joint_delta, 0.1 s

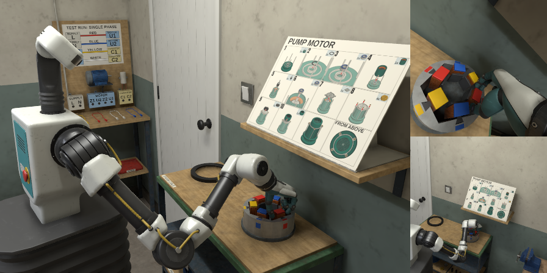R joints 26 35 106 25 -86 19, 548 -414 95, 7 -1 -100, 97 -21 7, 39, tips 15 20 124, 24 74 126, 7 74 125, -10 40 66, -21 39 59. Torso joints 326. Base. Camera -241 -1025 693, 59 74 -33, 78 -63 -1

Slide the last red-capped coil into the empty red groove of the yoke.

R501499499499499498501t500500500i501501500m500500500r500500500l500500500 B500500500
